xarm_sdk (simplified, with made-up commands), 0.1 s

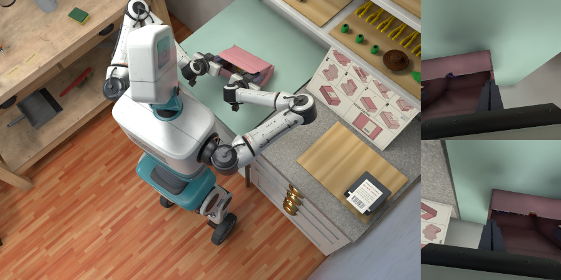R 512 -80 97, 79 0 -61, 0 100 0, 2. L 510 115 95, 79 0 -61, 1 100 1, 2. Base. Camera -258 -545 1530, 26 30 -92, 58 -81 -10
right.set_servo_cartesian([511.6, -79.6, 96.5, -179.5, 52.6, -179.5])
right.set_gripper_position(12)
left.set_servo_cartesian([510.1, 115.2, 95.0, 179.3, 52.3, 178.9])
left.set_gripper_position(12)
base.move(0.0, 0.0, 0.0)

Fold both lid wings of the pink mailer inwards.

right.set_servo_cartesian([510.0, -81.6, 91.5, -177.1, 53.8, -176.3])
right.set_gripper_position(2)
left.set_servo_cartesian([509.6, 115.3, 91.9, 176.9, 53.6, 176.1])
left.set_gripper_position(0)
